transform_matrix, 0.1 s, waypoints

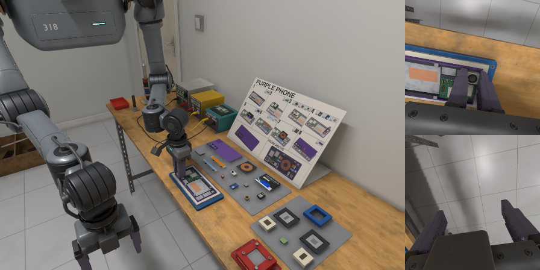R 598 -103 99, 0 0 -100, 0 -100 0, 94. L 343 189 32, 0 0 -100, -100 -2 0, 19. Base. Camera 973 -103 603, -73 45 -52, 53 85 -1
right matrix: 1.000 0.000 0.000 0.598 0.000 -1.000 0.000 -0.103 0.000 0.000 -1.000 0.099; gripper: 0.094
left matrix: 0.016 -1.000 0.004 0.343 -1.000 -0.016 0.003 0.189 -0.003 -0.004 -1.000 0.032; gripper: 0.019
base: 0.000 0.000 0.000

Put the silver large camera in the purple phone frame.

right matrix: 1.000 0.000 0.000 0.598 0.000 -1.000 0.000 -0.103 0.000 0.000 -1.000 0.100
left matrix: 0.015 -1.000 0.002 0.343 -1.000 -0.015 0.002 0.189 -0.002 -0.002 -1.000 0.032; gripper: 0.025
